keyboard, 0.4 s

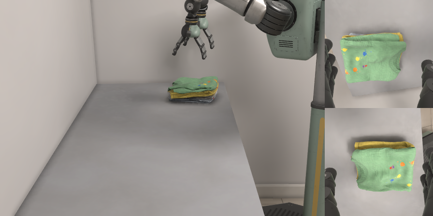R 181 500 2433, -6 100 2, 97 6 -24, 126, tips 0 -76 145, 23 74 147, 0 74 147, -23 74 147. L 118 497 2190, -7 100 2, -97 -7 25, 126, tips 0 76 145, 23 -74 146, 0 -74 146, -23 -74 147. Base. Camera 763, -1 33 94, 100 3 0

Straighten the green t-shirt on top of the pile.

esc
